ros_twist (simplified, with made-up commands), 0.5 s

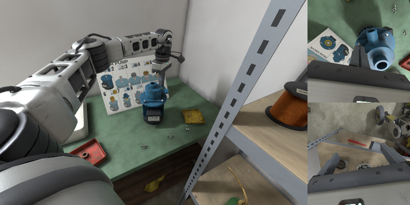R 13 -457 46, 0 0 -100, 0 100 0, 110. L 557 369 205, 0 0 -100, -99 -13 0, 2. Base. Head 39 39. Camera 107 54 519, 60 49 -63, 63 -78 0

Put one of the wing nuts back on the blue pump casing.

right_twist: {linear: {x: 0.000, y: 0.000, z: 0.000}, angular: {x: 0.00, y: 0.00, z: 0.00}}
right_gripper: {position: 0.110}
left_twist: {linear: {x: -0.002, y: 0.001, z: -0.035}, angular: {x: 0.00, y: 0.00, z: -0.02}}
left_gripper: {position: 0.000}
cmd_vel: {linear: {x: 0.000, y: 0.000}, angular: {z: 0.000}}
head: {pan: 0.00, tilt: 0.00}
